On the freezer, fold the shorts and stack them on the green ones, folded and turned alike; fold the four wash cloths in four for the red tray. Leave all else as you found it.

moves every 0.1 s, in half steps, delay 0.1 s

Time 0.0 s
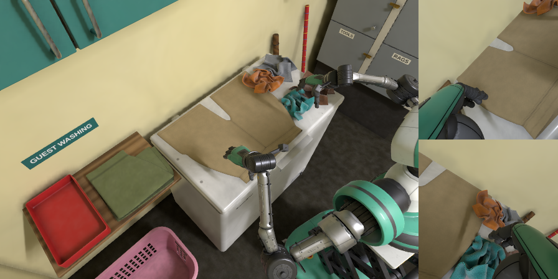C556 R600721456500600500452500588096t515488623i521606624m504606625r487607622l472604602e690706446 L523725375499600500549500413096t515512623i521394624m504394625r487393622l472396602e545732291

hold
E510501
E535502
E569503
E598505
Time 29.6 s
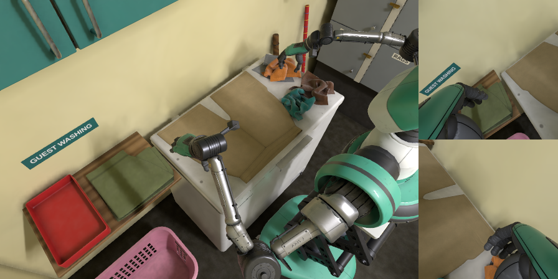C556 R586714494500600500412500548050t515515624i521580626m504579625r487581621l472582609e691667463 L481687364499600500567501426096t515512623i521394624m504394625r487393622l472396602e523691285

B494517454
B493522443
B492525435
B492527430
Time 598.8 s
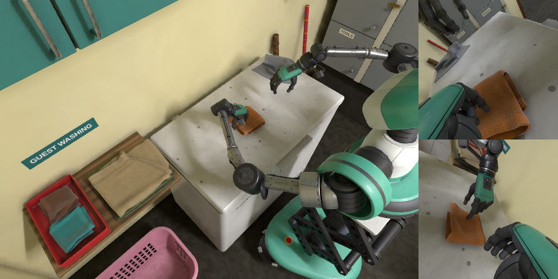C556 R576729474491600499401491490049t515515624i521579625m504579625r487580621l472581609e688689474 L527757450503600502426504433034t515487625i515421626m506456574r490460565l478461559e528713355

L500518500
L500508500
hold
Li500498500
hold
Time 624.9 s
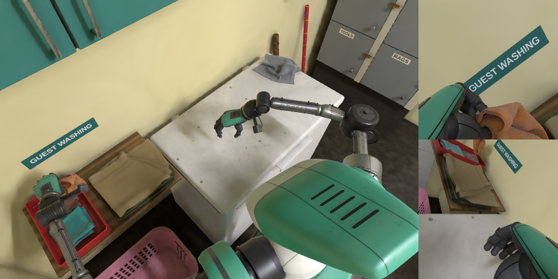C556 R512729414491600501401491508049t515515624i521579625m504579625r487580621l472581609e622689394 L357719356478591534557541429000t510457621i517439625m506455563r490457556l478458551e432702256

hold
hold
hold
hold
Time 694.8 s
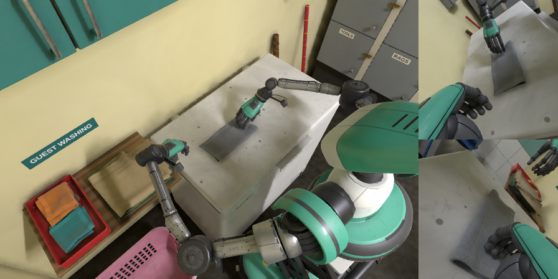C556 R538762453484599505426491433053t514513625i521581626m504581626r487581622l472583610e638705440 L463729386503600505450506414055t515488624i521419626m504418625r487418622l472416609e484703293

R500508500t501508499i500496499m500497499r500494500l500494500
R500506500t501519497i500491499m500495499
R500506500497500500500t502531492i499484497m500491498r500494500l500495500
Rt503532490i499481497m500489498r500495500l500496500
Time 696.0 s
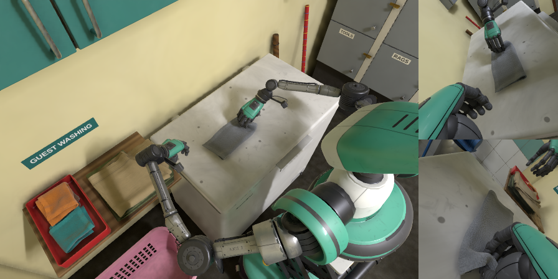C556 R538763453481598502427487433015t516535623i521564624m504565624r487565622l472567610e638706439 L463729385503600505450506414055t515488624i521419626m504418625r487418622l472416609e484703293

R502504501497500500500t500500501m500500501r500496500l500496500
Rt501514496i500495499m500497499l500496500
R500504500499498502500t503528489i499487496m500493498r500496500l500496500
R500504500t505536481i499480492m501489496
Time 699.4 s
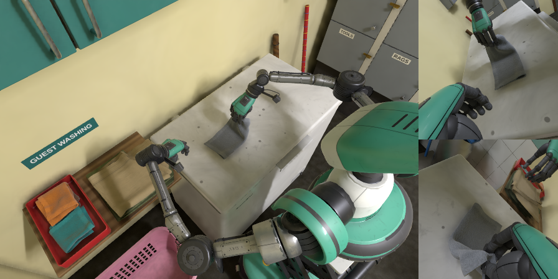C556 R527742444496599515425507434000t516547622i522561627m503557626r488552622l473554609e627691441 L463729386503600505450505414055t515488624i521419626m504418625r487418622l472416609e484703293

R474486478509502492500
R474490475509502492500
R474496475509502492500i498485495
R472502474509502492500
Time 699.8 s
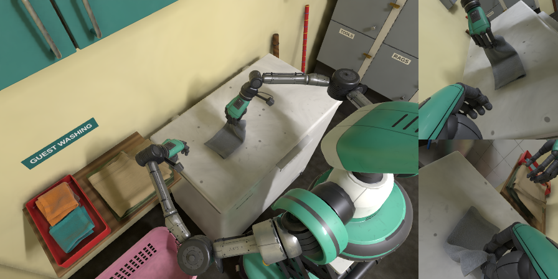C556 R522740439503598521425516436000t516547622i522561627m503557626r488552622l473554609e619688439 L463729386503600505450505414055t515488624i521419626m504418625r487418622l472416609e484703293

R472502474510502490500
R472504474510502490500t501513494e452482481
R470508473510502490500
R470508473510502490500l500499500
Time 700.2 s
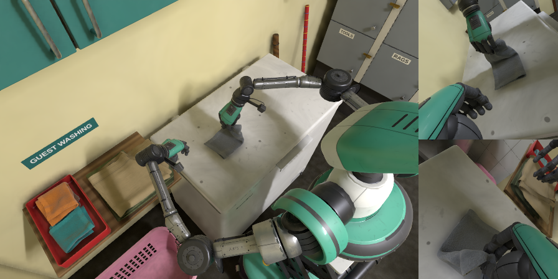C556 R516741434511595528425526439000t516547622i522561627m503557626r488552622l473554609e610685435 L463729386503600505450505414055t515488624i521419626m504418625r487418622l472416609e484703293

R473510473510502490500
R474510475510502490500
R475514476509502492500
R477518478509502492500
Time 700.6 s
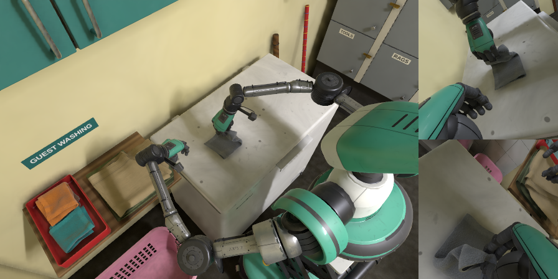C556 R510744429518592534427536442000t516547622i522561627m503557626r488552622l473553609e600685429 L463729386503600505450505414055t515488624i521419626m504418625r487418622l472416609e484703293

R478524479507500490500
R480528480509500492500
R480532480509502492500
R483530482508502493500e471522469
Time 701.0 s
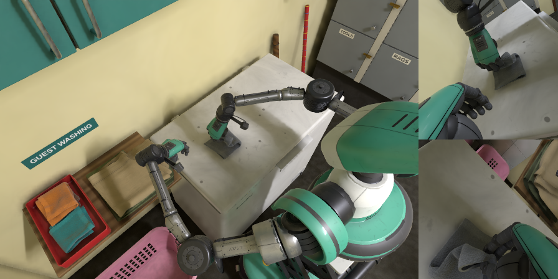C556 R506750425525589539429544445000t516546622i522561627m504557626r488552622l473553609e591687421 L463729386503600505450505414055t515488624i521419626m504418625r487418622l472416609e484703293

R492516491
hold
R502498501500500500500
hold
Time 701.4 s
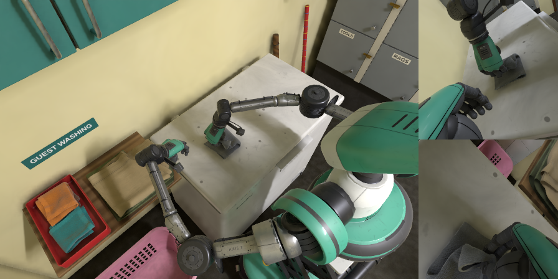C556 R505752424527587540430546446000t516546622i522561627m504557626r488552622l473553609e590689419 L463729386503600505450506414055t515488624i521419626m504418625r487418622l472416609e484703293

hold
hold
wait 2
R500500500t501508497i499488496m501495498r500501500l499502500
R500500497t500497500i499494498m501499499r500506500l499506500
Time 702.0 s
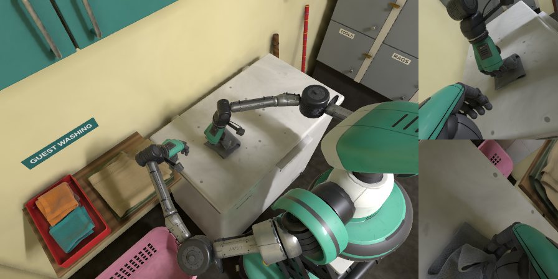C556 R505752424527587540430546446000t516546622i522561627m504557626r488552622l473553609e589689419 L463729386503600505450505414055t515488624i521419626m504418625r487418622l472416609e484703293

R498500496499500502500t499490502i499497499m500501500r500507500
R498500496t499485502i499502499m500505500r500509500l500509500
R498500496499500502500t499490501i499500499m500503499r500503500l501504500
R499500494498500503500t500490500i500506499m500506499r500506500l500507500
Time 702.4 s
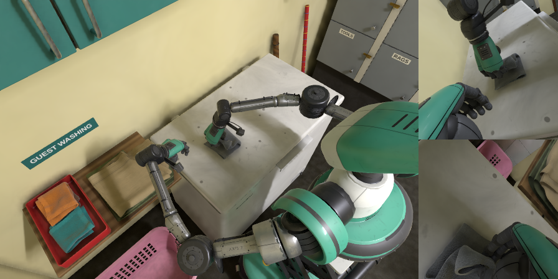C556 R504752423526588540429546446010t515535624i521560625m504560626r488560622l472561609e589689419 L463729386503600505450506414055t515488624i521419626m504418625r487418622l472416609e484703293

R498500493t500498500i500502500m500502500r500502500l500503500
R496500495498498503500t500495500i500506500m500506500r500507500l500507500
R498500493496498502500t500498500m500503500r500504500l500504500
R498500493495500504500t500495500i500506500m500506500r500506500l500506500
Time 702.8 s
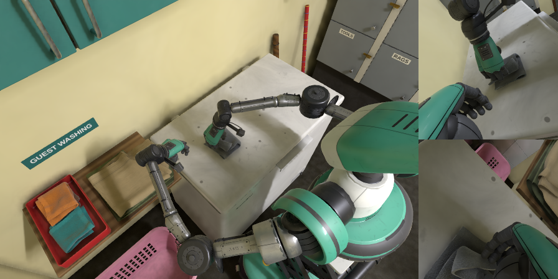C556 R504752421524589538429543444023t515528624i521565625m504566625r487566622l472568609e590690420 L463729386503600505450506414055t515488624i521419626m504418625r487418622l472416609e484703293

R496500492496500505500
R493504490493498510500
R488508486486496515500
R480512483480496520500
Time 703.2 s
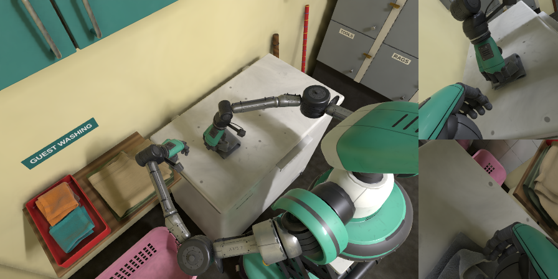C556 R501753419517593533427534441030t515525624i521569625m504570625r487570622l472572609e592692421 L463729385503600505450506414055t515488624i521419626m504418625r487418622l472416609e484703293

R477514480478496523500
R476512479479496524500
R477508480482496521500
R478502479488498513500
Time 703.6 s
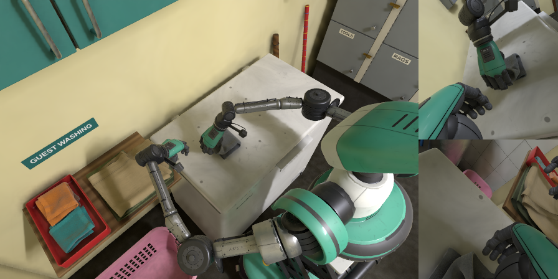C556 R496756415502598520425515436030t515525624i521569625m504570625r487570622l472572609e594697423 L463729386503600505450506414055t515488624i521419626m504418625r487418622l472416609e484703293

R478494479494498508500
R480486480495498506500
R485478486495500506500t500497500i500502500m500502500r500503500l500503500
R497462498495508504500e506482512
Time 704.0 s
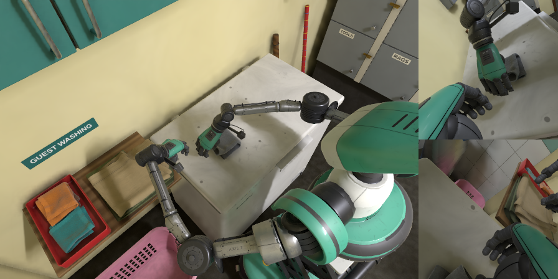C556 R491754410495599514425506434031t515524624i521570625m504570625r487570622l472572609e593699421 L463729385503600505450506414055t515488624i521419626m504418625r487418622l472416609e484703293

R504446508493516502500i500502500m500502500e518472523
R512440514493522502500t500497500i500503500m500503500r500503500l500503500e526472529 Le498494499
R515442516492524504500e530474530
R520454520493524502500t500497500i500503500m500503500r500502500
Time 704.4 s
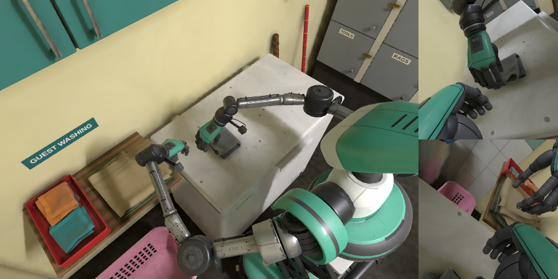C556 R493742413494599510416500446038t515520624i521573625m504573625r487574622l472576609e598693427 L463729386503600505450505414055t515488624i521419626m504418625r487418622l472416609e484702293

R524470518494522501500i500502500r500502500l500502500
R527480520494520501500
R530482523493518502500t500498500i500501500m500501500
R536482525493518502500
